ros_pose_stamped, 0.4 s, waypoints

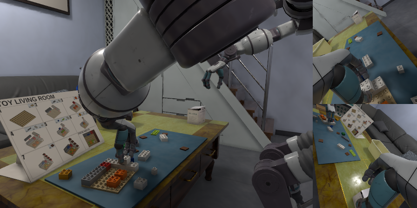R 543 -458 276, 0 0 -100, 70 71 0, 50, tips 22 23 153, 30 93 155, 6 93 154. L 588 346 63, 2 -2 -100, -25 97 -3, 31, tips 21 -32 153, 33 -83 154, 9 -83 155. Camera 105 865 369, 55 -82 -16, -83 -56 1
right_pose: {position: {x: 0.5428, y: -0.4582, z: 0.2760}, orientation: {x: 0.380, y: 0.925, z: 0.001, w: 0.001}}
right_gripper: {position: 0.0499}
right_thumb: {thumb_x: 0.0217, thumb_y: 0.0227, thumb_z: 0.1531}
right_index: {index_x: 0.0298, index_y: 0.0930, index_z: 0.1548}
right_middle: {middle_x: 0.0059, middle_y: 0.0930, middle_z: 0.1544}
left_pose: {position: {x: 0.5885, y: 0.3464, z: 0.0634}, orientation: {x: -0.128, y: 0.992, z: -0.013, w: 0.008}}
left_gripper: {position: 0.0310}
left_thumb: {thumb_x: 0.0213, thumb_y: -0.0316, thumb_z: 0.1531}
left_index: {index_x: 0.0333, index_y: -0.0835, index_z: 0.1538}
left_middle: {middle_x: 0.0087, middle_y: -0.0826, middle_z: 0.1551}

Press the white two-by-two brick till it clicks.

right_pose: {position: {x: 0.5426, y: -0.4583, z: 0.2762}, orientation: {x: 0.380, y: 0.925, z: 0.001, w: 0.001}}
right_gripper: {position: 0.0496}
right_thumb: {thumb_x: 0.0217, thumb_y: 0.0230, thumb_z: 0.1531}
right_index: {index_x: 0.0298, index_y: 0.0932, index_z: 0.1549}
right_middle: {middle_x: 0.0058, middle_y: 0.0929, middle_z: 0.1544}
left_pose: {position: {x: 0.5869, y: 0.3469, z: 0.0809}, orientation: {x: -0.149, y: 0.989, z: -0.009, w: 0.004}}
left_gripper: {position: 0.0238}
left_thumb: {thumb_x: 0.0215, thumb_y: -0.0336, thumb_z: 0.1540}
left_index: {index_x: 0.0334, index_y: -0.0821, index_z: 0.1545}
left_middle: {middle_x: 0.0087, middle_y: -0.0824, middle_z: 0.1546}
